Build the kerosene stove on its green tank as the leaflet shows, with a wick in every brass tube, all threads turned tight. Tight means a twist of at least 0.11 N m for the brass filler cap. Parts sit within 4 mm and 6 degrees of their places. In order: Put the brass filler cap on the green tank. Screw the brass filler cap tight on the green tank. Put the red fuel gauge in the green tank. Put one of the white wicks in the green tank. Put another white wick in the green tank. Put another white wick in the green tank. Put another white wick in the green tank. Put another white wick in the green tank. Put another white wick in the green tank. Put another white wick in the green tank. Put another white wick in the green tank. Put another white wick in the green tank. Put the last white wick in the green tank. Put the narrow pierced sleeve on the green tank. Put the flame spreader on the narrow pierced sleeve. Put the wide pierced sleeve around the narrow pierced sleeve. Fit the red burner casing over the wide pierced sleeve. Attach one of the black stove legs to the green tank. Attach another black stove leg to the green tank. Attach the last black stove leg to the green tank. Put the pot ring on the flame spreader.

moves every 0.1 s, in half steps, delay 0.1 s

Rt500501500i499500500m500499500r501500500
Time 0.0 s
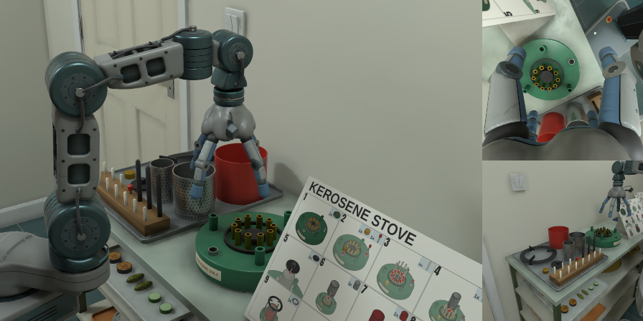C523 R495628530500600500424500565161t500407658i593500658m500593658r407500658e430572501

R500498500t500512500i488500500m500488500r512500500
hold
R500498500t500511499i489500499m500489499r511500499
R500498500t500510499i490500499m500490499r510500499
Rt500511500i489500500m500489500r511500500
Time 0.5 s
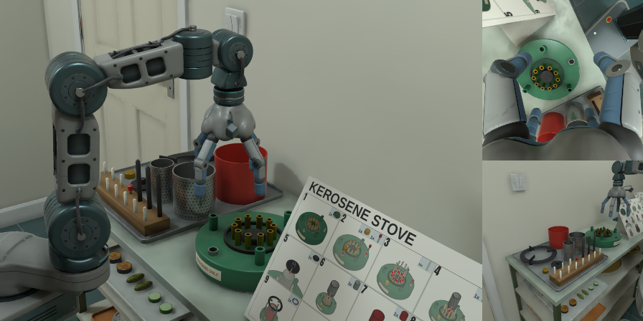C523 R495628530500600500424500565142t500420657i581500658m500581658r419500658e430572501

Rt500513500i488500500m500488500r512500500
Rt500513500i488500500m500488500r512500500
Rt500512500i488500500m500488500r512500500
R500496500t500512500i488500500m500488500r512500500
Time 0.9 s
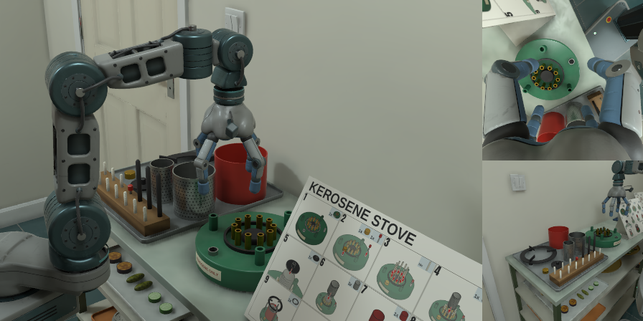C523 R495628530500600500424500565113t500436657i567500658m500567658r433500658e430572501

R500484500t500512500i488500500m500488500r512500500e499486502
R500470500t500512500i488500500m500488500r512500500e499468502
R500456500t500512500i488500500m500488500r512500500e500458500
R500446500t500512500i488500500m500488500r512500500e502458501
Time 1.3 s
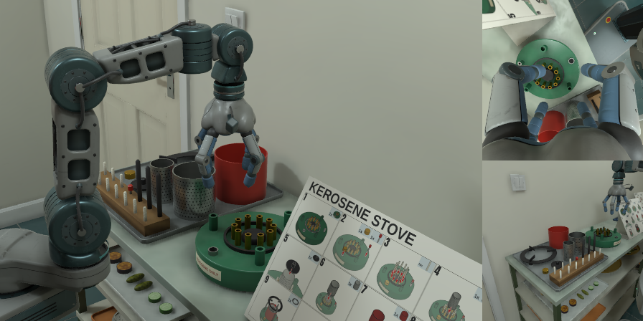C523 R495623530500600500424500565084t500450657i553500658m500553658r447500658e430566502

R500452500t500512500i488500500m500488500r512500500e502458501
R499458502t500512500i488500500m500488500r512500500e500458500
R500458500t500505500i487500500m500487500r513500500e500458500
R500460500t500505500i494500500m500494500r506500500e500458500
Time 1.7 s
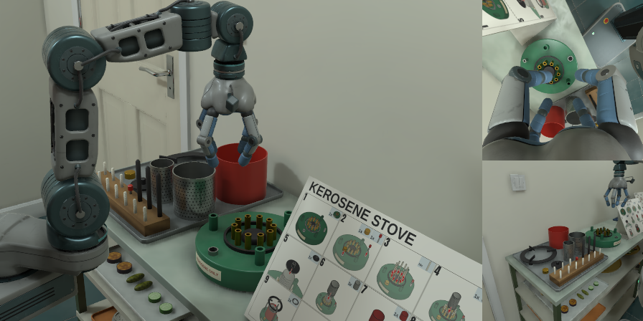C523 R495614530500600500424500565059t500463658i541500658m500541658r459500658e430560502

R500472500i494500500m500494500r506500500e499458497
Rt500504499i495500498m500495498r505500498
Rt500501500i499500500m500499500r501500500
Rt500505499i493500498m500493498r507500498
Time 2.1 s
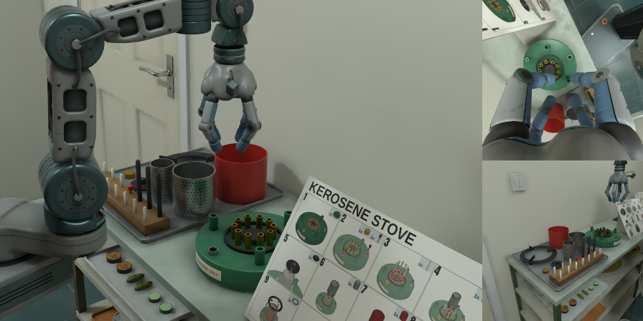C523 R495608529500600500424500565044t500469657i532500657m500532657r468500657e430552501

Rt500499500i501500500m500501500r499500500
Rt500503499i495500499m500495499r505500499
R497500505t500498501i502500501m500502501r498500501
R486508522500498500500
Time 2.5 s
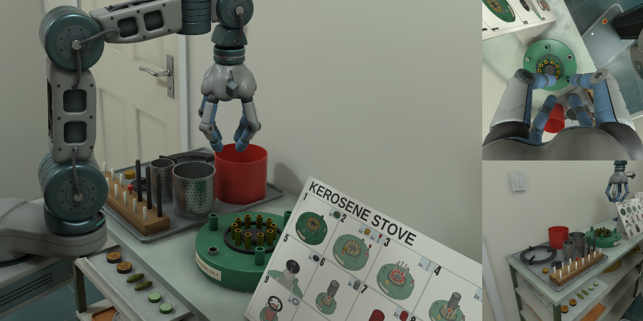C523 R495608530500600500424500565041t500470657i530500657m500530657r470500657e430552501

R473518542500496500500
R461526563500492500500t500499500
R451532578500492500500
R447536585500490500500
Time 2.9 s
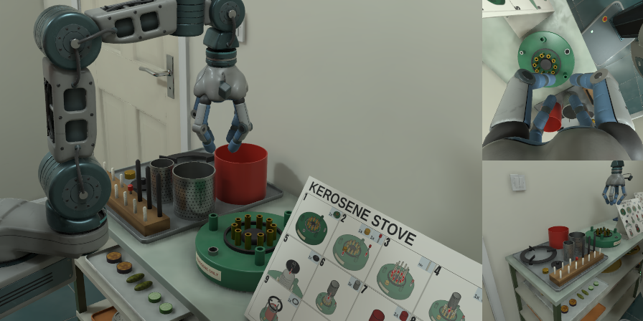C523 R490611538500600500422500563043t500469658i531500657m500531657r469500657e428552503

R446538586500490500500
R445538588500490500500
R445538588500492500500
R445536588502490501500
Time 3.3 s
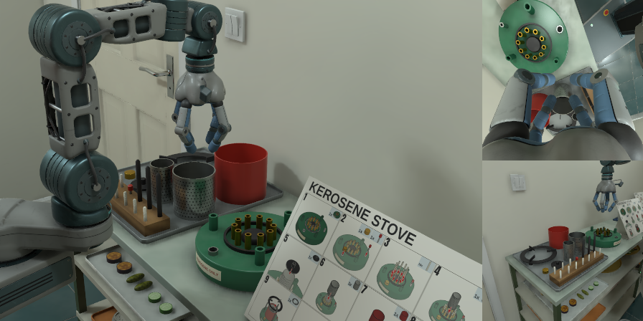C523 R477621559501600499417501556044t500469657i531500657m500531657r469500657e426552509

R445538588502490501500
R446538586502490501500
R445538588502490501500
R445536588502490501500
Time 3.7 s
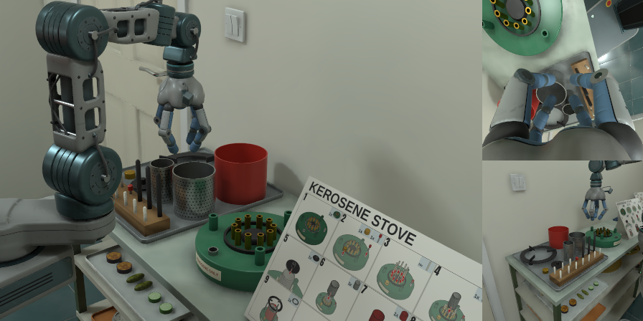C523 R467628575500600499414500551044t500469657i531500657m500531657r469500657e427552516

R446538586500490500500
R445538588500492500500
R445538588503492499500
R445536588503490499500
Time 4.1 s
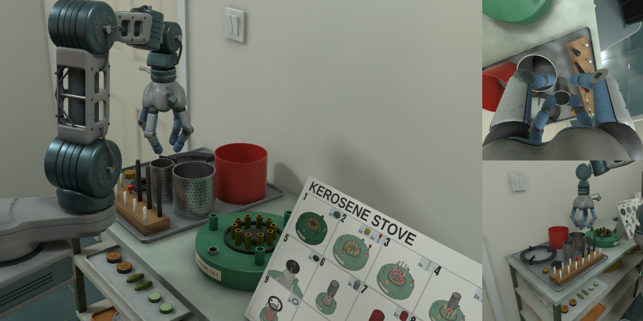C523 R453637597500600499410500544044t500469657i531500657m500531657r469500657e428553534

R446536586502490501500
R446538586500490500500
R447538587501490498500
R445538588503490499500
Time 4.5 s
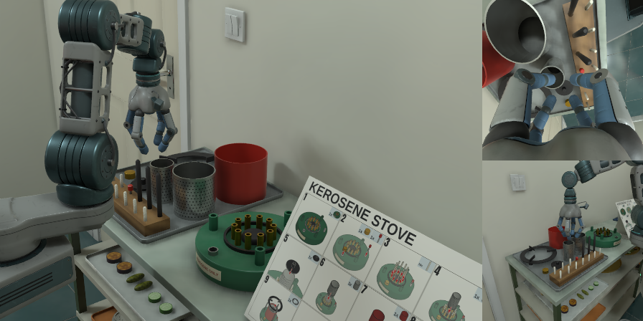C523 R443644613500600499408500539044t500469657i531500657m500531657r469500657e427555547

R445538588502490501500
R446538586502492501500
R447540585503492499500
R452552576501492498500
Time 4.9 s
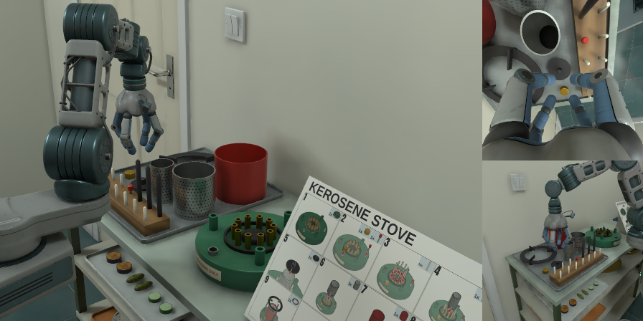C523 R431653632500600499405500532044t500469657i531500657m500531657r469500657e423561566

R461562563500492500500
R478562538
R490552515
R499528502503500499500
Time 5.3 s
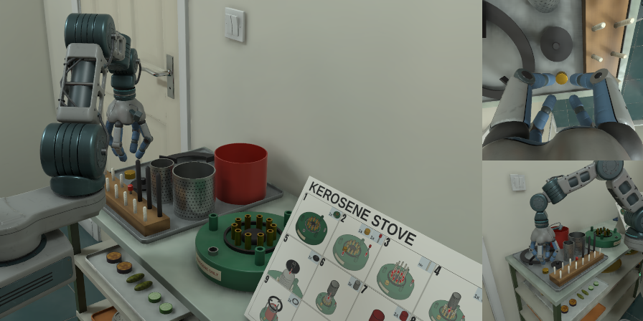C523 R422665645500600499404500527044t500469657i531500657m500531657r469500657e419568581

R500510500
hold
hold
hold
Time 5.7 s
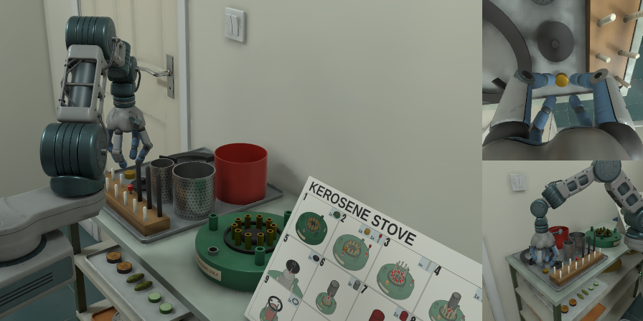C523 R422669646500600500404500527044t500469657i531500657m500531657r469500657e419570582

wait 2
R502520501
R504542501
R504548501
R504542501
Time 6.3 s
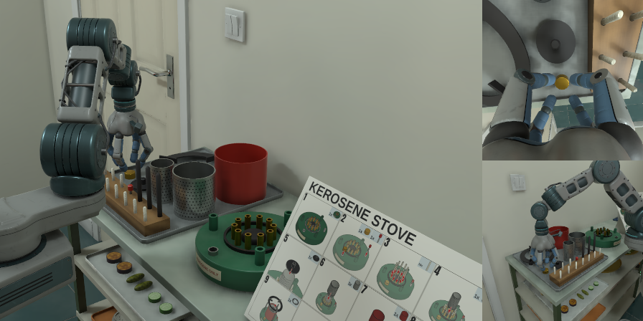C523 R423673646500600500404500527044t500469657i531500657m500531657r469500657e419571584

R502524501
R500508500
hold
hold
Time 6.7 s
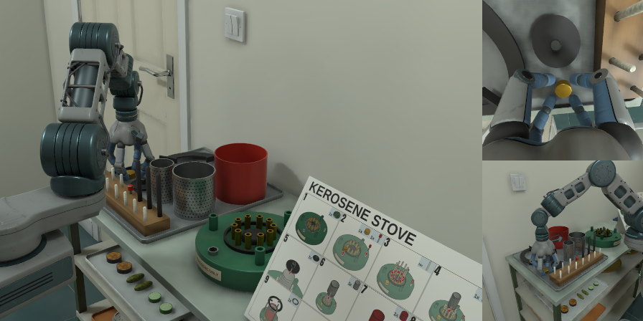C523 R423679646500600500404500527044t500469657i531500657m500531657r469500657e419574586

Rt500505500i495500500m500495500r505500500
hold
Rt500505500i495500500m500495500r505500500
Rt500505500i495500500m500495500r505500500
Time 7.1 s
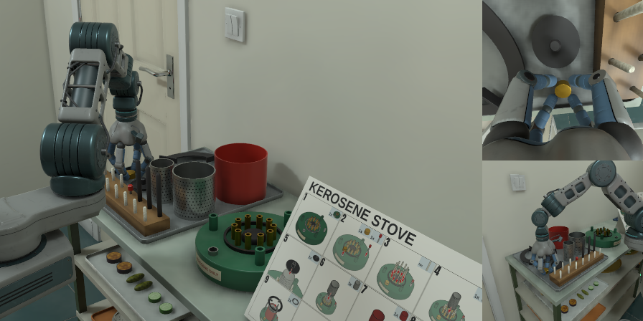C523 R423679646500600500404500527035t500473657i527500657m500527657r473500657e419574586

Rt500505500i495500500m500495500r505500500
Rt500505500i495500500m500495500r505500500
Rt500501500i499500500m500499500r501500500
Rt500506497i491500496m500491496r509500496
Rt500511494i484500491m500483491r517500491
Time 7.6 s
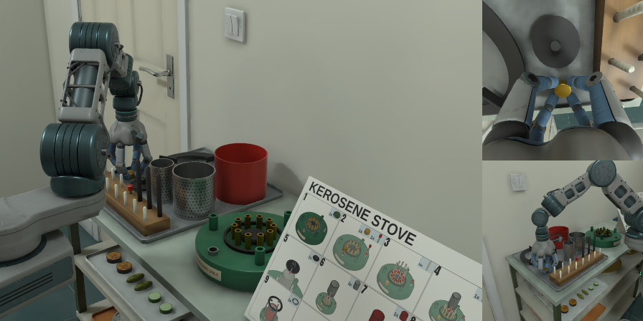C523 R423679646500600500404500527029t500476658i524500658m500525658r476500658e419574586

Rt500514493i479500489m500478489r521500489
Rm500479489
hold
hold
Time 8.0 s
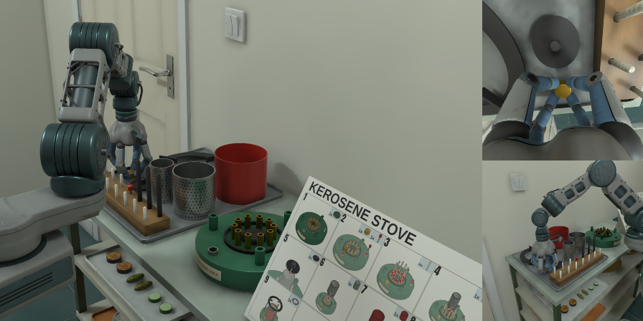C523 R423679646500600500404500527026t500478657i523500657m500523657r477500657e419574586

R500472500
R502444497
R505418489
R511406479
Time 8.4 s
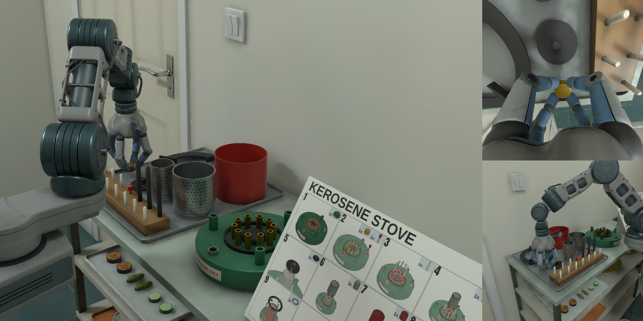C523 R424668645500600500404500527026t500478657i523500657m500523657r477500657e419569581

R521406464
R530414448500502500500
R536430430499504502500
R541444419499504502500
